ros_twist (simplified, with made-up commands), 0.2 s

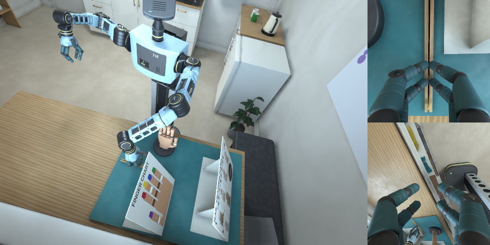R 283 -442 290, 17 13 -98, -98 15 -15, 31, tips 19 -24 131, 19 24 131, -19 23 131, -19 -24 131. L 555 201 47, -6 23 -97, 97 25 0, 0, tips 18 7 131, 19 -8 131, -19 -9 131, -19 9 131. Base. Camera 911 508 1051, -59 -17 -79, -45 88 15

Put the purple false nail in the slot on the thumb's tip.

right_twist: {linear: {x: 0.000, y: 0.000, z: 0.000}, angular: {x: 0.00, y: 0.00, z: 0.00}}
right_gripper: {position: 0.032}
right_thumb: {thumb_x: 0.000, thumb_y: 0.000, thumb_z: 0.000}
right_index: {index_x: 0.000, index_y: 0.000, index_z: 0.000}
right_middle: {middle_x: 0.000, middle_y: 0.000, middle_z: 0.000}
right_ring: {ring_x: 0.000, ring_y: 0.000, ring_z: 0.000}
left_twist: {linear: {x: 0.001, y: 0.000, z: 0.004}, angular: {x: 0.00, y: 0.00, z: 0.00}}
left_gripper: {position: 0.000}
left_thumb: {thumb_x: 0.000, thumb_y: -0.009, thumb_z: 0.001}
left_index: {index_x: 0.000, index_y: 0.008, index_z: 0.000}
left_middle: {middle_x: 0.000, middle_y: 0.004, middle_z: 0.000}
left_ring: {ring_x: 0.000, ring_y: -0.013, ring_z: 0.000}
cmd_vel: {linear: {x: 0.000, y: 0.000}, angular: {z: 0.00}}
